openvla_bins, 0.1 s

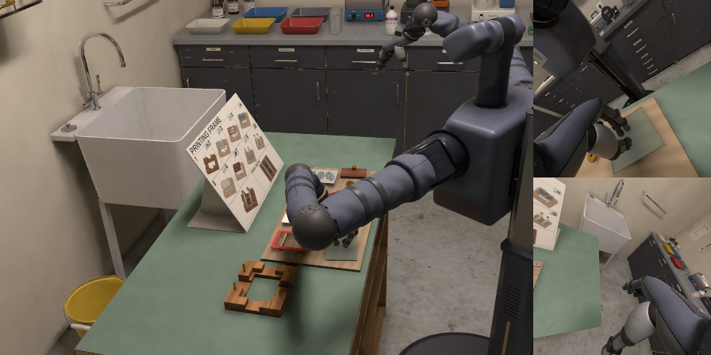R 419 -354 1907, 8 86 49, -65 -33 68, 96, tips 15 -12 123, 21 106 124, 4 106 125, -13 107 122, -28 104 102. L 203 173 1549, 10 86 49, -99 2 16, 7, tips 16 -33 124, 24 -57 126, 6 -55 126, -10 -40 66, -21 -39 60. Base. Camera 966, -8 -86 -50

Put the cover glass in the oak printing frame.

128 128 128 128 128 128 255 128 128 128 128 128 128 128 128 128 128 128 128 128 128 128 128 128 128 128 128 128 0 128 127 128 128 129 128 128 128 128 128 128 128 128 128 128 128 128 128
